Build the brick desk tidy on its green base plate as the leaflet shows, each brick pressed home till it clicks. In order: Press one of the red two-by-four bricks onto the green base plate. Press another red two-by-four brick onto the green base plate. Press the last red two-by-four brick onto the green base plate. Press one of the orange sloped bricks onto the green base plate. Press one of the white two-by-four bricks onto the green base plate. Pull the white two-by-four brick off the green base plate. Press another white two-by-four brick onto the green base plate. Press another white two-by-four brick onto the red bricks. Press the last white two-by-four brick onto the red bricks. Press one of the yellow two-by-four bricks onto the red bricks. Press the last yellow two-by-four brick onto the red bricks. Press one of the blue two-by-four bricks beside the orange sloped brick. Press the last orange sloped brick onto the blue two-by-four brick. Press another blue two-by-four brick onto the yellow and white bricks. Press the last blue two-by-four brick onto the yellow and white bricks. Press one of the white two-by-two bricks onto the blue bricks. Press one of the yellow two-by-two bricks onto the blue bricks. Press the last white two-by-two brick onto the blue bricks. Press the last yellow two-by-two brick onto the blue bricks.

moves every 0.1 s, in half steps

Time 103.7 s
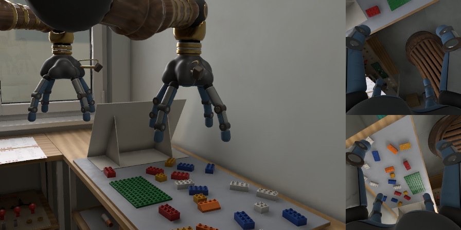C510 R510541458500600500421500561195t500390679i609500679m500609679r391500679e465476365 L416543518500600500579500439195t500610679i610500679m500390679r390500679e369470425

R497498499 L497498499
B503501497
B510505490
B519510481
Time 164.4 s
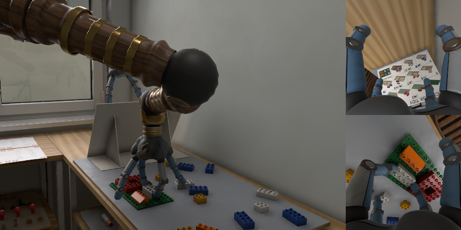C510 R486603510500600500448500585056t500463678i616500677m500539677r378500675e507507411 L441551690520597486560499580195t500610679i610500679m500390679r390500679e438486596

R498506501
R499512498
R499520498e499506509
R499528496e500508511
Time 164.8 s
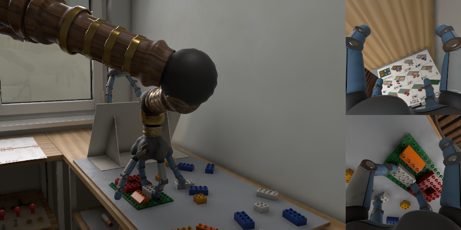C510 R486603510500600501448499585056t500462678i616500677m500538677r378500675e506506411 L441551690520597486560499580195t500610679i610500679m500390679r390500679e438486596

R499530496
hold
hold
R499518496t500521491m500471487r494500497
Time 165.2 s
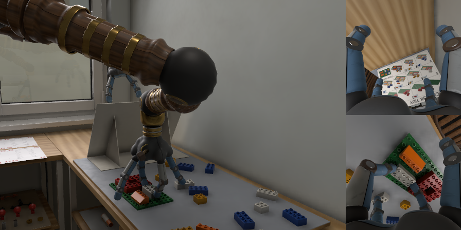C510 R486603510499600502448498585056t500463678i616500677m500538677r378500675e507506410 L441551690520597485560499580195t500610679i610500679m500390679r390500679e438486597

R499508496t500507498m500489497r498500499
R499502498t500499500m500499500r501500500
R499496498t500499500m500501500r503500502
R499490498t500498500m500501500
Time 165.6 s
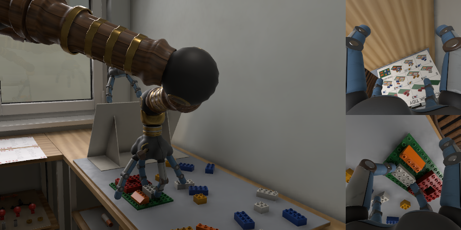C510 R486603510499600501448499585060t500460678i616500677m500540677r377500675e507506411 L441551690520597485560500580195t500610679i610500679m500390679r390500679e438486597

R497484497m500501500
R497478499t500497500i506500497m500501500r496500498
R497476499t500501500i530500480m500500501r480500485
R497484499t500508500m500494501r477500483
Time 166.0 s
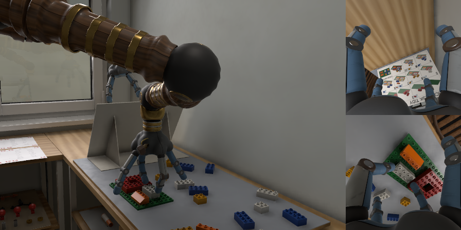C510 R486599510500600500448500585064t500458678i625500672m500542678r373500672e508504411 L441551690520597485560499580195t500610679i610500679m500390679r390500679e438486596

R498492501t500511500i521500485m500490501
R498498501t500511500m500489500
R498502501t500511500m500488500
R497506499t500510500m500488500
